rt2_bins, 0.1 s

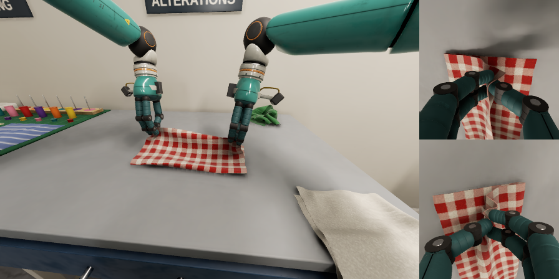R 524 -26 818, -24 17 -96, -96 10 26, 0, tips 0 -5 142, 12 8 145, -12 3 144. L 558 215 817, -28 -8 -96, 95 -16 -27, 0, tips 0 4 145, 12 -2 146, -12 -4 148. Base. Head 6 28. Camera 193 9 992, 87 9 -48, 10 -100 0

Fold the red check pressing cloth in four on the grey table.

0 133 128 123 128 129 127 255 128 128 128 128 128 128 128 128 128 134 128 124 129 129 127 255 128 128 128 128 128 128 128 128 128 128 128 128 128 128
